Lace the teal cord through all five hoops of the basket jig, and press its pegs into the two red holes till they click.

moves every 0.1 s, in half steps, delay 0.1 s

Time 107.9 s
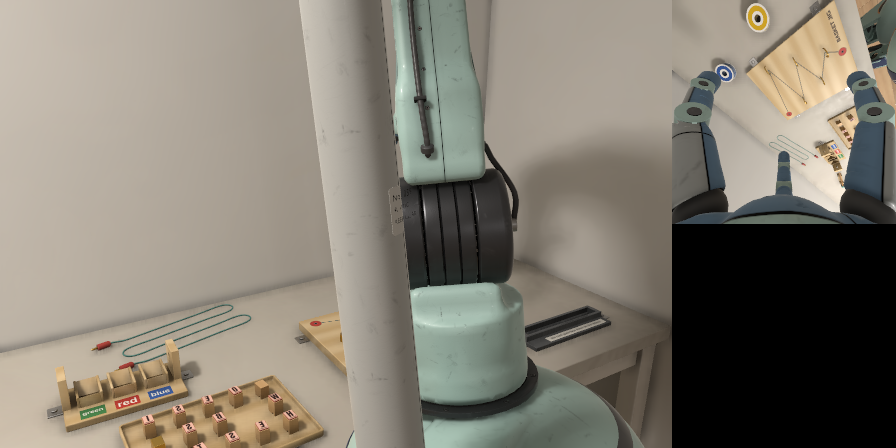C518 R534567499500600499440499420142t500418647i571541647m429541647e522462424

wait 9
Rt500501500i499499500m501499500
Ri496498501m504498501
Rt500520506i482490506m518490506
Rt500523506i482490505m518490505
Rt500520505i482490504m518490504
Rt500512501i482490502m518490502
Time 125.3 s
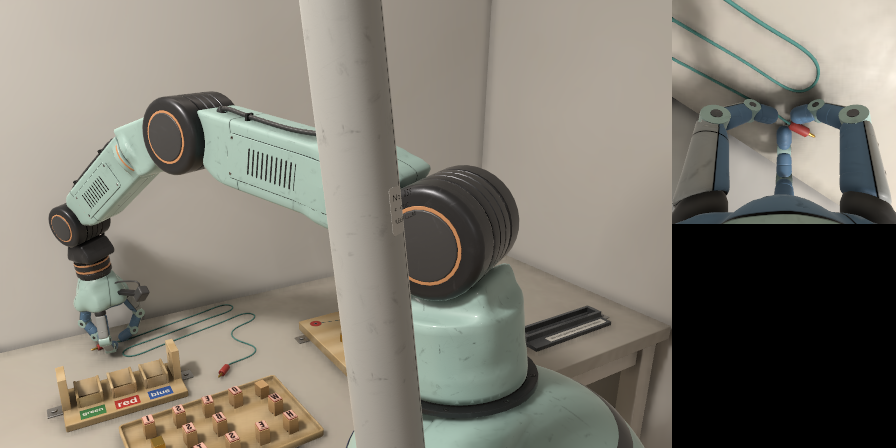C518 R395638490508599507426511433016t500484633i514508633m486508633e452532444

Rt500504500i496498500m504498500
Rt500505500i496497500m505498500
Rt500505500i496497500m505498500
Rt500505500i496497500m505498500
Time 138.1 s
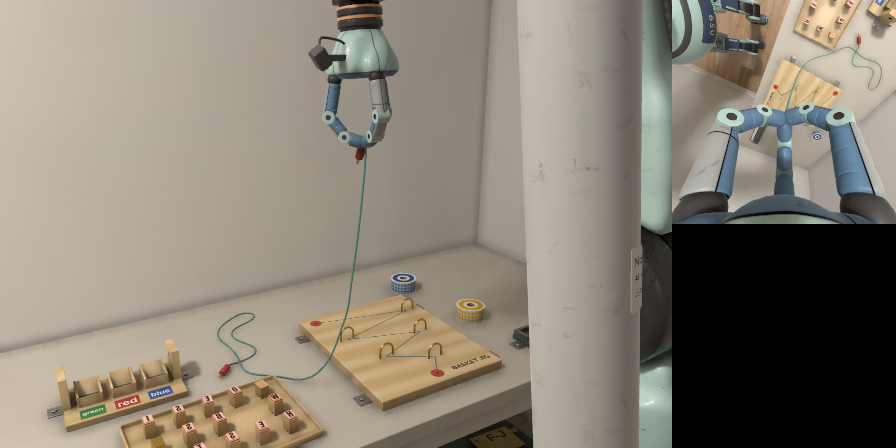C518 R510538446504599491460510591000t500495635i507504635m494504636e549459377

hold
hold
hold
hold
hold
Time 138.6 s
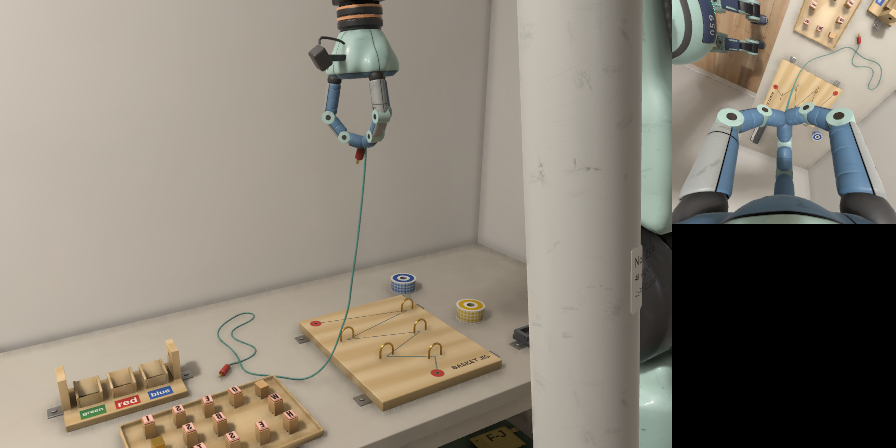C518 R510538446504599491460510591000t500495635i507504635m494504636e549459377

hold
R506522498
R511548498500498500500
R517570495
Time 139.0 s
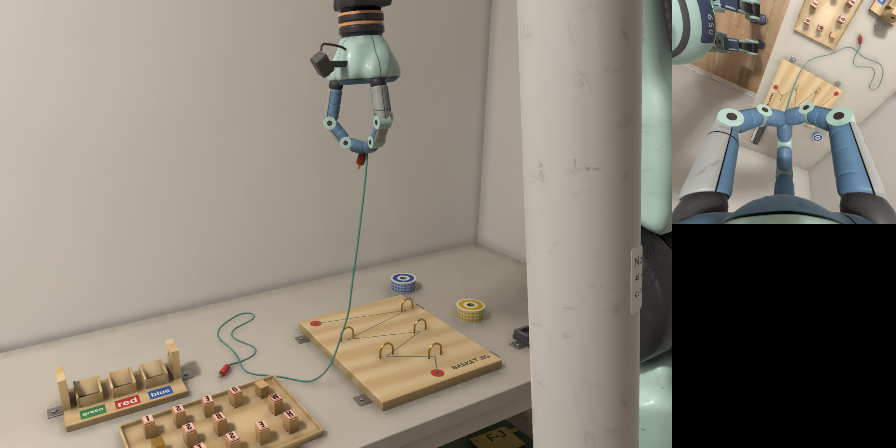C518 R511542446504599491459510591000t500495635i507504635m494504636e549459377

R523586496500498500500
R527594498500498500500
R530596501500498500500
R532596504500496500500
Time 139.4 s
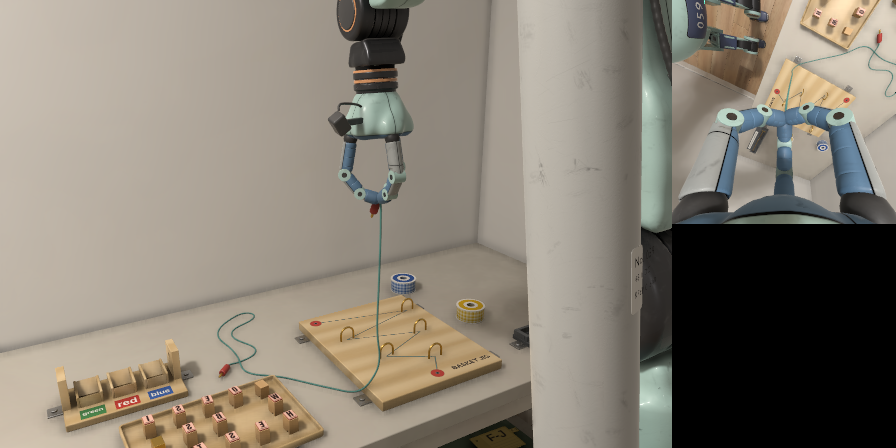C518 R516560445505599491458511590000t500495635i507504635m494504636e548459380

R538596507
R539592511500496500500
R542588514
R544588517502498499500
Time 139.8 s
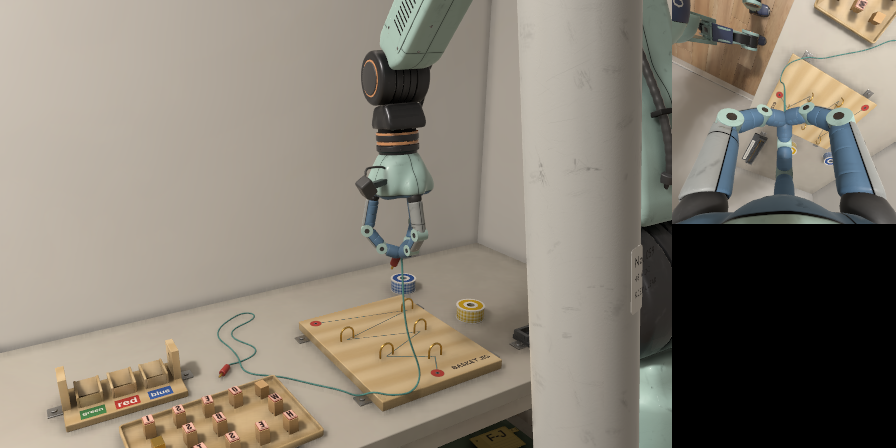C518 R524581447505599490456511589000t500495635i507504635m494504636e545462389

R543584518503498500500
R543578521501496502500
R544576523
R541574525502498499500
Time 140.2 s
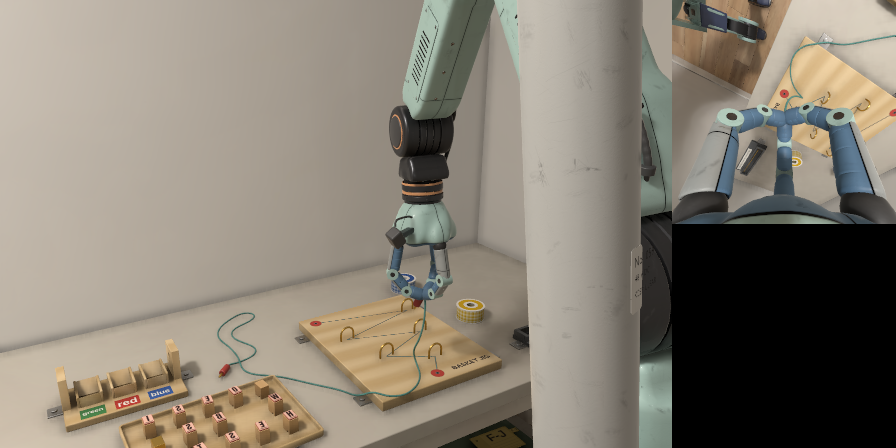C518 R534599451504599490454511588000t500495635i507504635m494504636e543468402

R541572525502498499500
R539570527
R538566525500498500500
R526558517
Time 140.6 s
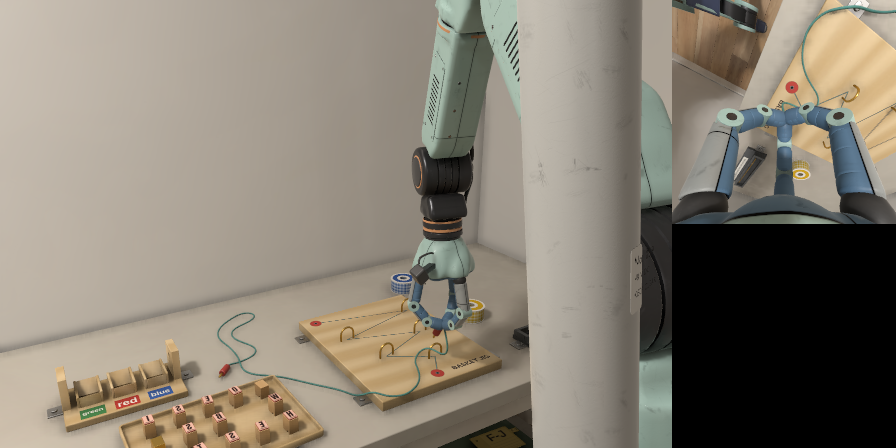C518 R542615457505599490453511588000t500495635i507504635m494504636e544477416

R514544509502498499500
R504524505
hold
hold
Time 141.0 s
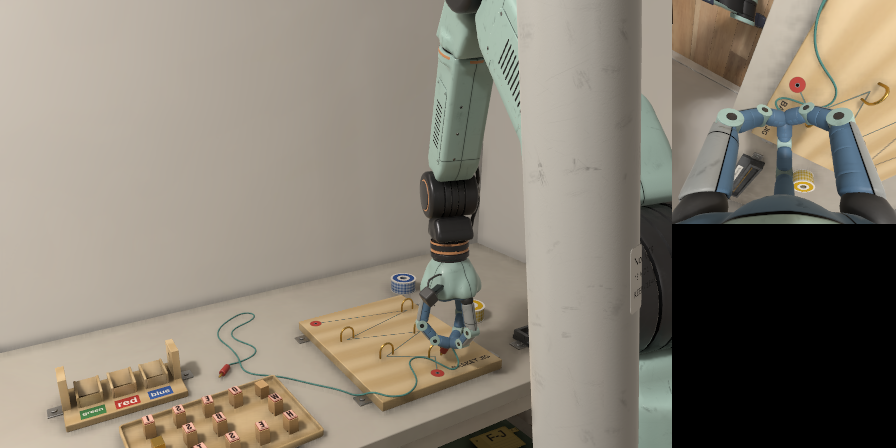C518 R545623459505599491452511587000t500495635i507504635m494504636e544483424

hold
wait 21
R502508496
R503516495
R505524490
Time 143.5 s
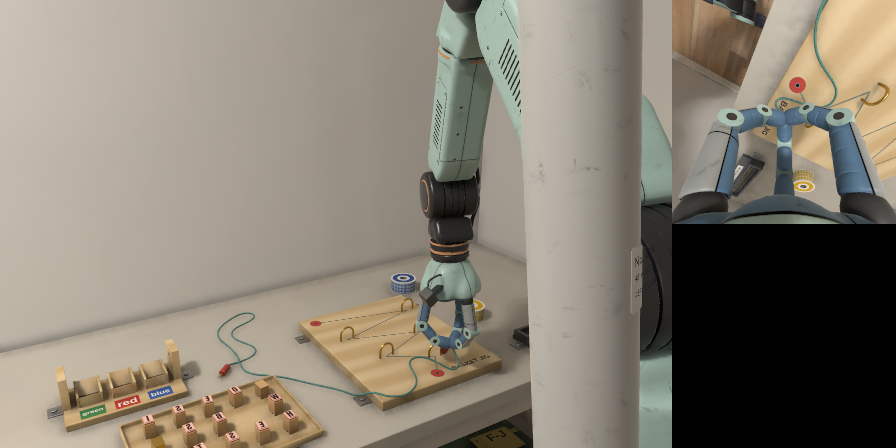C518 R545624458505599491452511587000t500495635i507504635m494504636e544484424

R508528488
R506528489
R503526495
R495518504
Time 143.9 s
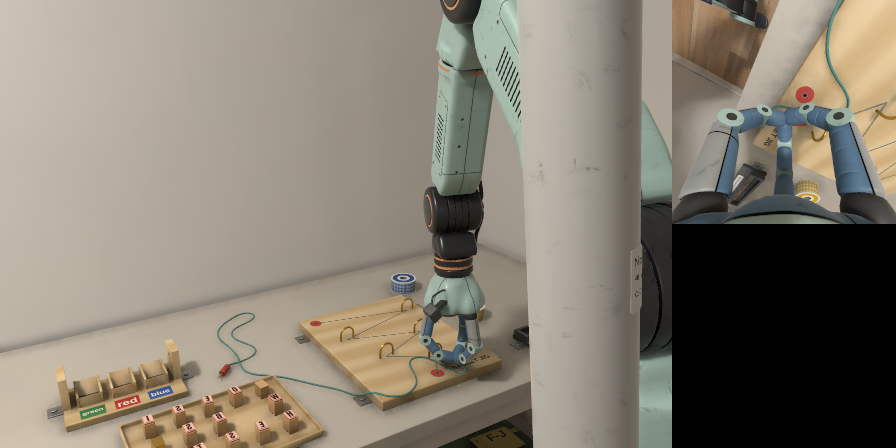C518 R547629456505599491452511587000t500495635i507504635m494504636e544487427

R490508516
R487504522
R485502526
R485500526
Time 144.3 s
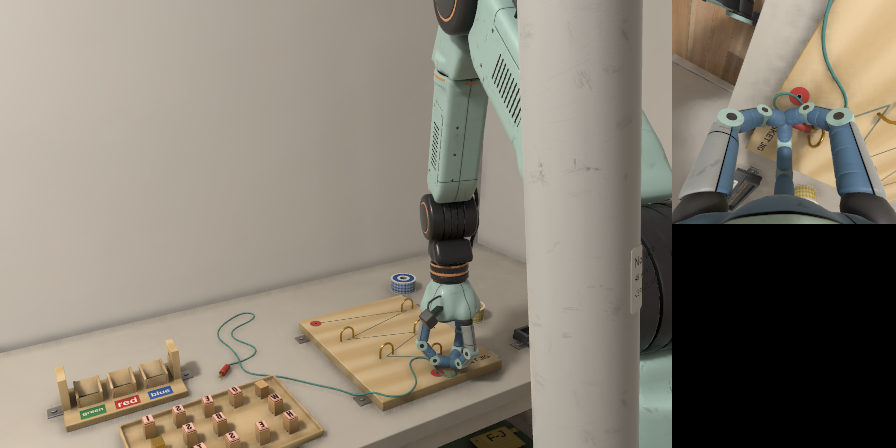C518 R545632459505599491452511587000t500495635i507504635m494504636e543490430

R489500520
R494500511
R498500504
hold
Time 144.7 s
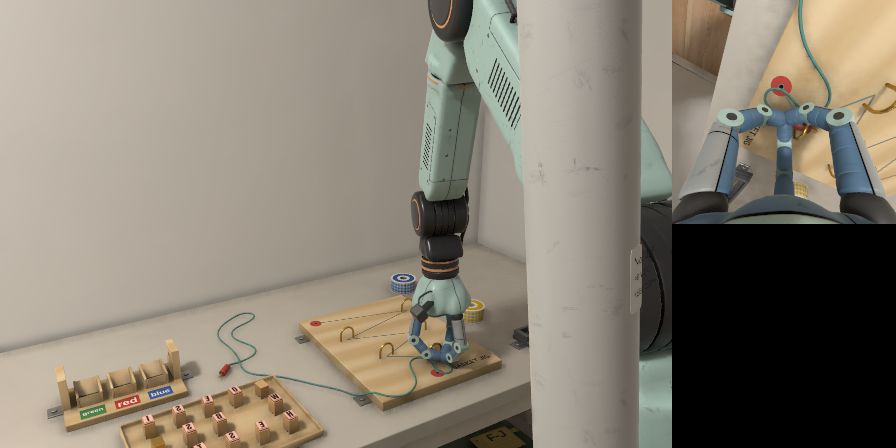C518 R543632463505599491452511587000t500495635i507504635m494504636e542491431

hold
hold
hold
Rt500505496i491495493m509494493
R500498500t500490504i505503502m494503502
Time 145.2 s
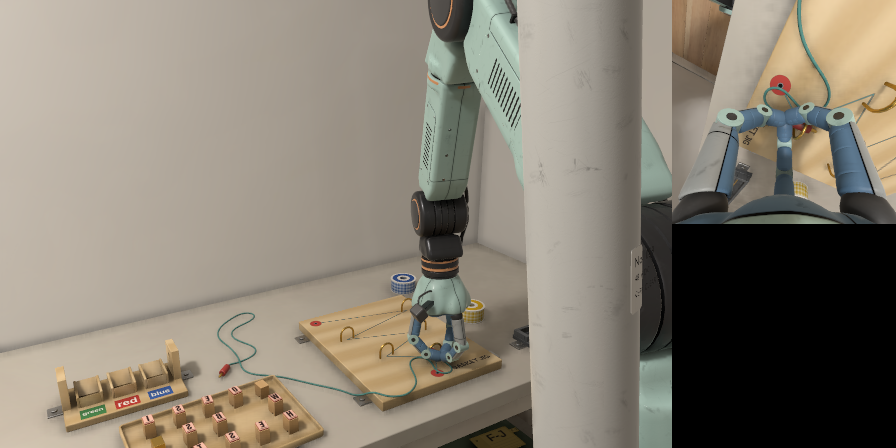C518 R543632463505599491452511587000t500495635i507504635m494504636e542491431

Rt500473509i523513508m477513508
Rt500464510i529517509m470517509
Rt500474506
Rt500485501i518511504m482510504
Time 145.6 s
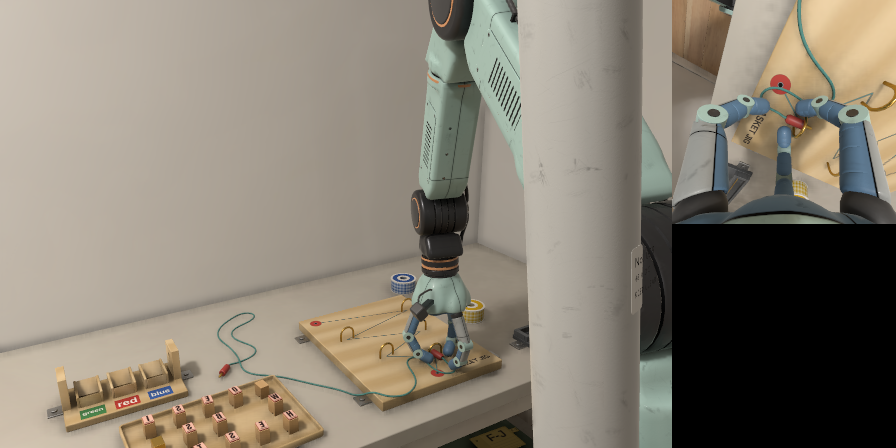C518 R543631463505599491452510587043t500467644i524514642m476514642e542491430

Ri515509502m485508502
Rt500498499i514509502m487507502
R500508500t500499500i513508502m487507502
Ri512507502m489507502
